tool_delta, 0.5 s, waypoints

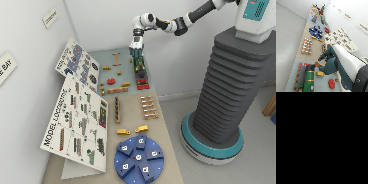R -26 509 852, 0 98 -18, -23 -17 -96, 4, tips 9 30 124, 22 55 127, 6 44 74, -10 41 65, -21 39 59. Base. Camera 1553, -5 67 74, 100 8 0

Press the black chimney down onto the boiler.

R499497495482505501496t505505501i496499500m500500500r500500500l500500500 B500500500
